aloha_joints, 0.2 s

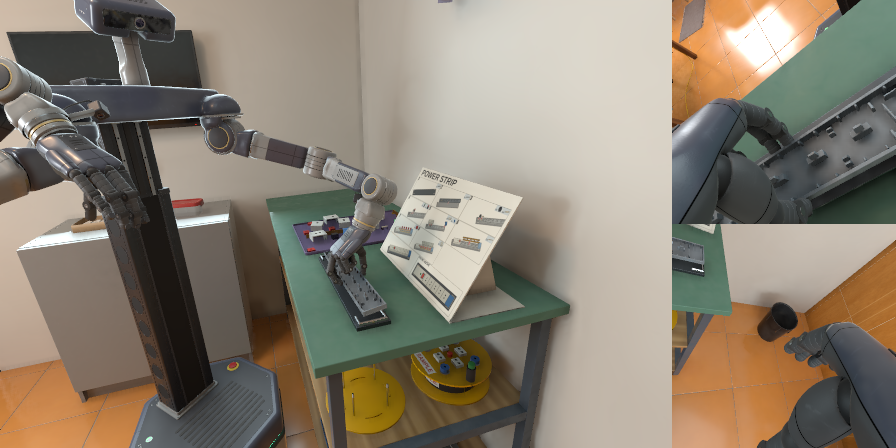R joints 85 81 -42 134 94 -100 35, 322 -261 312, 0 0 -100, 98 17 0, 96, tips 15 -12 123, 21 106 124, 4 106 125, -13 107 122, -28 104 102. L joints 25 71 -84 49 99 -91 -111, 530 155 43, 12 10 -99, 68 72 15, 50, tips 16 -14 124, 24 -79 125, 7 -79 125, -10 -43 56, -22 -41 51. Torso joints 560. Base. Camera 911 -516 454, -50 80 -33, 86 51 -6
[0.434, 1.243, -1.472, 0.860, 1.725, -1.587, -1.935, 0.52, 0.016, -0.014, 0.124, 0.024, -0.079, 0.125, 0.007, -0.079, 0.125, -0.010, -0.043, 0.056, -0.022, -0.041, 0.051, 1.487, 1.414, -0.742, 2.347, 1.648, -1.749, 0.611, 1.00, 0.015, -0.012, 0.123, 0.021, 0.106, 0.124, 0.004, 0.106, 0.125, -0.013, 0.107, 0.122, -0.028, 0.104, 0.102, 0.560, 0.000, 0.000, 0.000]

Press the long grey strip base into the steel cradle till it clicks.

[0.434, 1.234, -1.474, 0.860, 1.718, -1.580, -1.939, 0.37, 0.018, -0.044, 0.117, 0.023, -0.063, 0.123, 0.006, -0.064, 0.121, -0.010, -0.044, 0.055, -0.021, -0.041, 0.051, 1.487, 1.414, -0.741, 2.347, 1.649, -1.749, 0.611, 1.00, 0.015, -0.012, 0.123, 0.021, 0.106, 0.124, 0.004, 0.106, 0.125, -0.013, 0.107, 0.122, -0.028, 0.104, 0.102, 0.560, 0.000, 0.000, 0.000]
